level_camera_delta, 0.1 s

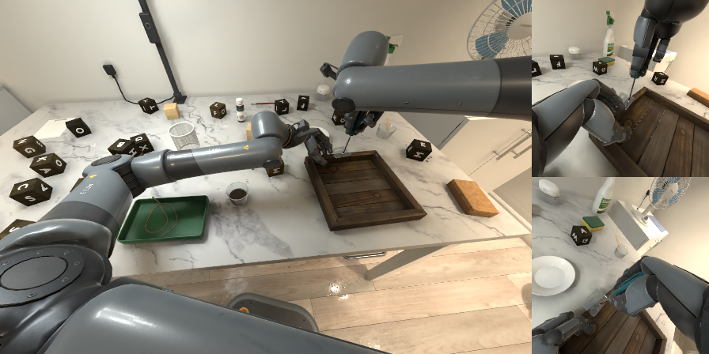R 260 308 448, -2 100 -1, 87 2 50, 1, tips 24 36 122, 25 62 126, 6 46 119, -14 43 56. L 184 376 408, 66 69 -29, -43 3 -90, 34, tips 17 -22 124, 26 -72 125, 6 -72 124, -15 -72 121. Base. Head 13 50. Camera 442, 0 76 65, 100 0 0

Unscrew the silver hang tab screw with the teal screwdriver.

R501501504500549498499t497515495i498482493m500501501r500500500 L500511500497500501501t500501500i500500500r500496501 B500500500
